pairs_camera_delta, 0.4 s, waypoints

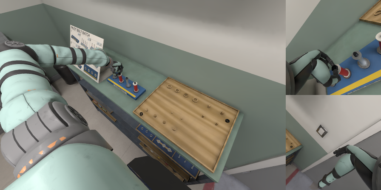R 510 47 21, 5 63 77, 64 -61 46, 81, tips 13 -10 103, 18 89 104, 3 90 105. L -153 -137 759, 5 64 77, -49 68 -54, 6, tips 14 -26 90, 15 -51 91, 5 -37 56. Base. Head 40 47. Camera 583, -6 -63 -77

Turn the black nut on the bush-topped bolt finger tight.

R: position x=+0 y=+0 z=+0 rotation rx=-0.1 ry=+0.0 rz=+0.0 | L: position x=+0 y=-1 z=+0 rotation rx=+2.3 ry=+26.7 rz=+32.3 grip=-6 thumb thumb_x=+0 thumb_y=-6 thumb_z=-2 index index_x=+1 index_y=+6 index_z=-2 middle middle_x=+0 middle_y=-1 middle_z=-3 | base forward=+0 left=+0 turn_left=+0.0
